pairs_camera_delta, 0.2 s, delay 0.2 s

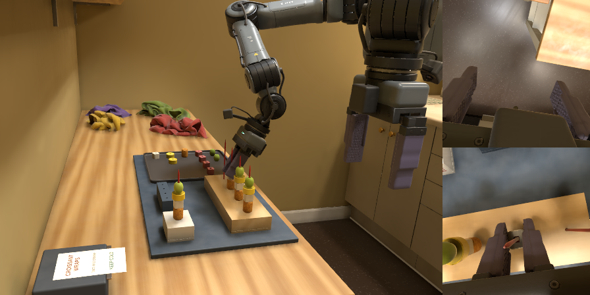R 24 64 1046, -52 85 13, -26 -30 92, 20. L 218 26 547, -4 95 30, -27 -30 92, 94. Base. Camera 471, 4 -95 -30

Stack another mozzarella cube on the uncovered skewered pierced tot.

R: position x=+0 y=+1 z=+0 grip=+12 | L: position x=+0 y=+0 z=+0 | base forward=+0 left=+0 turn_left=+0.0
